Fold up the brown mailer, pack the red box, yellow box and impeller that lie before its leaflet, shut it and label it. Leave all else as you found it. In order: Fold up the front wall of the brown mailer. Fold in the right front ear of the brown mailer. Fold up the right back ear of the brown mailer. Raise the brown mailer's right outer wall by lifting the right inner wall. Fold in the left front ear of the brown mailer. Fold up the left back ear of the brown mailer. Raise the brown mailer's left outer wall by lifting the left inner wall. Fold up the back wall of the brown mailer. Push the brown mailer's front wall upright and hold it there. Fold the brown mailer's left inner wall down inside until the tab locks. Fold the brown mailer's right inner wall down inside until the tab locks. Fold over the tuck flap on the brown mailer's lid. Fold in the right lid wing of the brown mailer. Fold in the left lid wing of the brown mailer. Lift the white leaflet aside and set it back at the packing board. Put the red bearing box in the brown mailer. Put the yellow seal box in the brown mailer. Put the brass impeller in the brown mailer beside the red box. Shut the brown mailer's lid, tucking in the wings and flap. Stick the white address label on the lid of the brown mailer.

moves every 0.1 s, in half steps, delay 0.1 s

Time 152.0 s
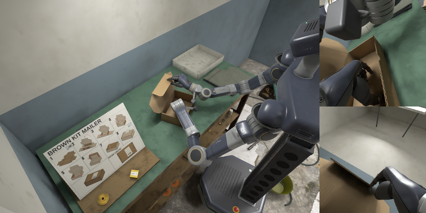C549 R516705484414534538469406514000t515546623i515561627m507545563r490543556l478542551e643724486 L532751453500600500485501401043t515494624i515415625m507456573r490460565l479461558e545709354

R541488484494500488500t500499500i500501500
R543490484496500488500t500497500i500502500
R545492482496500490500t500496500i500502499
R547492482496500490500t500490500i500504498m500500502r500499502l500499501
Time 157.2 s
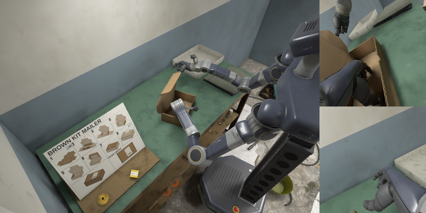C549 R523718526416553488485500599044t515507625i515588625m506543574r490540566l478539559e640721489 L532751453500600501485501401043t515494624i515415625m507456573r490460565l479461558e545709354

R539498469500514500500
R545496466500518500500
R542494458500520500500t500497500
R530494447500518500500
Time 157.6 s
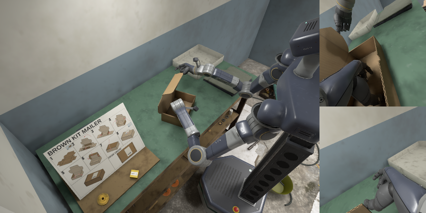C549 R531717520415553498498500600040t514510625i515588625m506543574r490540566l478539559e644727480 L532751454500600501485501401044t515495624i515416625m507456573r490460565l479461558e545709354

R516494441500514500500t502494499
R500496444500500500500t502494499e500504490
R490498452500486498500
R487502467500474498500t501496500
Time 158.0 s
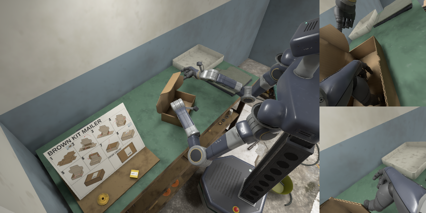C549 R534716509415553503503500600044t515507624i515588625m506543574r490540566l478539559e644728477 L532751453500600501485501401043t515494624i515415625m507456573r490460565l479461558e545709354

R487502477500464500500
R488500490500462500500
R486500493500462500500
R484500495500462500500t501495500
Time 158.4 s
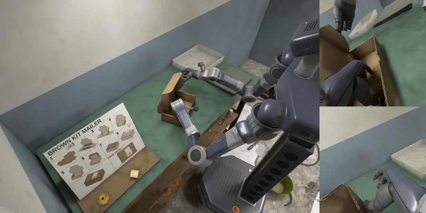C549 R531716505417553481478500598043t515508624i515588625m506543574r490540566l478539559e648728479 L532751453500600501485501401044t515494624i515415625m507456573r490460565l479461558e545709354

R484500497500464500500t501494499e508482540
R490500500500478500500e507484530
R496500498t501493499
Rt501494500
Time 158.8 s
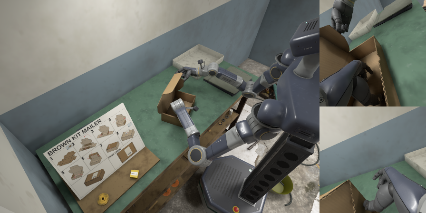C549 R529716504423553465459500591043t515507624i515588625m506543574r490540566l478539559e649725485 L532751454500600501485501401044t515495624i515416625m507456573r490460565l479461558e545708354

hold
Rt502494500
Rt502495500
hold
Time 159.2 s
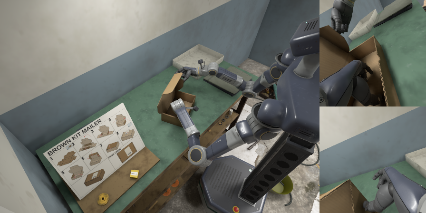C549 R529716504423553465458500591045t515505624i515588625m506543574r490540566l478539559e649725485 L532751454500600501485501401044t515495624i515415625m507456573r490460565l479461558e545708354

R498502498500498500500
R492502496500484500500t502496500
R486502493498470500500
R484500493500464500500t501497500
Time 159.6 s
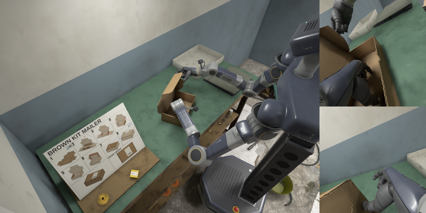C549 R528716503426553459451500587046t515505624i515588625m506543574r490540566l478539559e649723489 L532751453500600501485501401044t515494624i515415625m507456573r490460565l479461558e545708354

R484500493500462500500
R484500491500462500500t501498500
R484500491500462498500t500503500i500497500
R484500489498462498500t500505500i500494500l501500500
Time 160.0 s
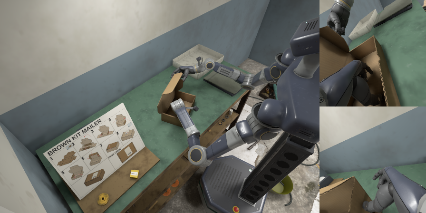C549 R526716501441553440428500570046t516504624i515588625m506543574r490540566l478539559e646715499 L532751454500600501485501401044t515494624i515415625m507456573r490460565l479461558e545708354

R484500487498464500500t500518499i501482499m500500497r500500498l501500498
R485502485500464502500t502530496i503470495r500500497
R485500485500464502500t502528496i503474495m500500497r500500497l501500497
R487500485500474500500t500494501i499509501m500500502r500500502l500500502
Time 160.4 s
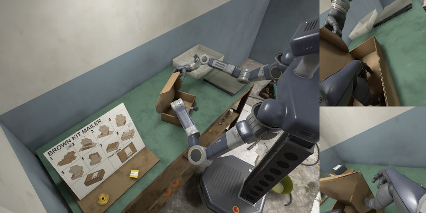C549 R524716499460553425412500547013t515525623i517564623m506543572r490540564l479539557e638709503 L532751454500600501485501401044t515494624i515415625m507456573r490460565l479461558e545708354

R491500486500484500500t500482503i498521504r500500502l500500502
R493500484t500477503i497526504
R493502480500496500500t500491501i498513502l500500501
R493502480t501498500
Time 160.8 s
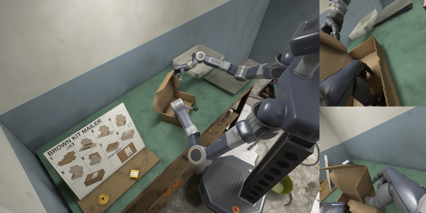C549 R523716497468553421407500537036t514512625i515581626m506543574r490540566l479539559e635707503 L532751454500600501485501401044t515495624i514416625m507456573r490460565l479461558e545709354

R494502492500502500500t502503500i500493500
R496502496500504500500t502505500i501492499
R496502496t502506500i501500499
R496502496t501511500i500495500
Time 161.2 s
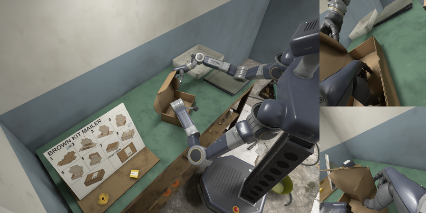C549 R522716495468553421407500538033t514512625i515576625m506543574r490540566l479539559e635707503 L531751453500600500485501401043t515494624i514415625m507456573r490460565l479461558e545708354

R494502494500504500500t501511500i500495500
R492504494t500511499i500495500
Ri500492500
R494502496500502500500t501509500i501491500
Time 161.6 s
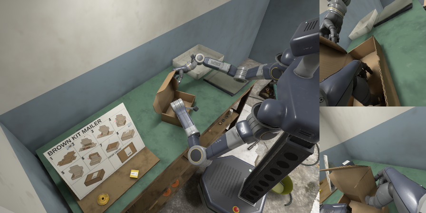C549 R521717494466553422408500540023t514521625i515573625m506543574r490540566l479539559e635708502 L531751453500600500485501401043t515494624i514415625m507456573r490460565l479461558e545708354

R494502494t502513497i502486497m500500499r500500499l500500499
R494504492t504526492i504475491m500500497r500500497l500500497
R494504492t504534485i505468485l501500497
R494504492t504528488i504474488m500500497r500500497
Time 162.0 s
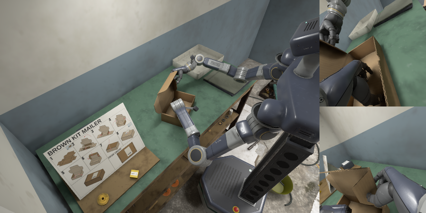C549 R520717493466553422408500540002t515534622i517559623m506543572r490540564l478539558e635708502 L531751454500600501485501401044t515494624i514415625m507456573r490460565l479461558e545708354

R496504492t502517494i502484494m500500497r500500497l501501498
Rt500508498i500493498m500500497l501501498
Rt501512496i502489496m500500497r500500497l500500498
R498504494t502516494i503485494m500500497r500500497l500500498
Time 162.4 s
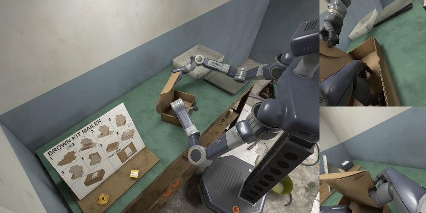C549 R520717493465552422409500541000t516539621i517554622m506543568r490540561l479540555e635708502 L532751454500600501485501401044t515495624i514416625m507456573r490460565l479461558e545708354

Rt502519491i503482491m500500497l500500498
Rt503522489i503479489m500500497r500501497l500501498
Rt502522489m500500497l500501498
Rt502519492i502481491m500500499r500501499
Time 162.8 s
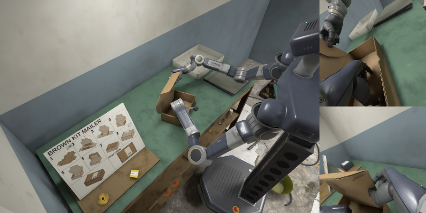C549 R520717493465552422409500541000t516540621i518554622m506544565r490541558l479540552e635708502 L532751454500600501485501401044t515495624i514416625m507456573r490460565l479461558e545708354

R500504494t501506498i502493498m500500501r500500501l500500501
R504504494t501499500i502501500
R506502494t501498500i502502500r500499501
R508500498t501497500i501503500l500499500e508498508
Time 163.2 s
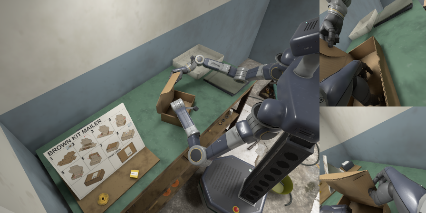C549 R520717493465552422409500541000t516539621i518556623m506544565r490541558l478541553e635709501 L532751454500600501485501401044t515495624i514415625m507456573r490460565l479461558e545708354

R516490511t500496500i501502500
R523480523i501501500
R529474533i501499499
R529474533t501500500
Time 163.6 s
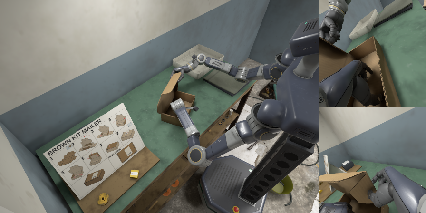C549 R524715496466553422409500540004t516534621i519561624m506544565r491540558l478540553e639708504 L531751453500600500485501401043t515494624i514415625m507456573r490460565l479461558e545709354

R517484521i500497499
Rt500496501i499501501m500500503r500500502l501500502
Rt499494502i497505502m500500506r500500504l500500503
Rt499493502i497507502m500500506r500499504l500500503
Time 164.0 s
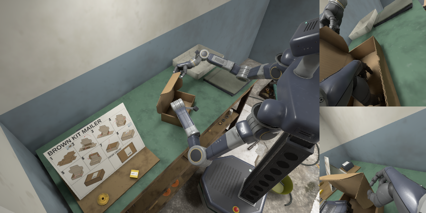C549 R528712500466552422409500540005t516532622i519560623m506543567r491540559l478540554e640708505 L532751453500600500485501401043t515494624i514415625m507456573r490460565l479461558e545709354

Rt499494502i497506502m500500505r500500502
R500500500i498504501m500500503r500500502l500500502
R504500500504500498500t500494501i499506501m500500502r500500502 L502524492
R526498505514496495500t500487501i499513500m500500502 L498502488t500500501i500497501
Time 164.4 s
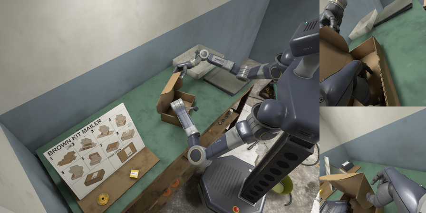C549 R528712500466553422409500540015t515525624i516568625m506543573r491540563l478540556e640707505 L531751453500600500485500401043t515494624i514415625m507456573r490460565l479461558e545709354

R548496508524492489500t500486500i499515500r499501503l501499503 L495472482t500502501i501496501m500500501r500500501l500500501e493486486
R560496502531492487500t500489500 L493430478500492500500t500505500i500496500e483474481
R562500490533492487500l501500502 L495400478502484500500t500501500i501500500e479468481
R559512476532492489500 L495402476502480498500t501491500i501509500
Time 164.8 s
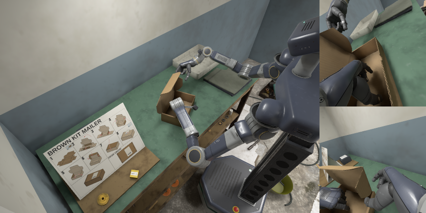C549 R538712501474569432407500536036t515512624i515583626m506543574r490540566l479539559e648706509 L530742450501600500489500401048t515496625i515410625m506456574r490460566l479461559e542704350

R551522464532492489500e534500503 L493416476502478496500t500498500i500503500
R548530458532494489500e532502501 L487448473502474490500t500490500i500510500m500500499l500500499
R544530454532494489500 L483474467505470486500t500503500i500497500m500500501l501500500
R530528447532494489500 L483486463507470482500i500497500
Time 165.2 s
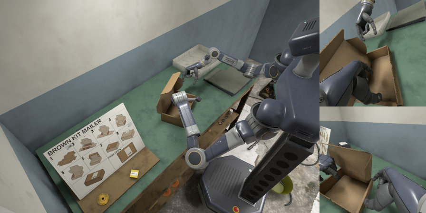C549 R549718494483585451405499532038t515510624i515583626m506543574r490540566l479539560e655707508 L528727445506600502508502400037t515489625i515418626m506456573r490460566l478461559e542702345

R512526440534494489500 L485488463509470482500m500500501l500500501
R491524430534494489500 L485490463509468482500
R471524425532494489500 L485488463509468484500
R463524423532494491500e416472501 L485490463507468484500
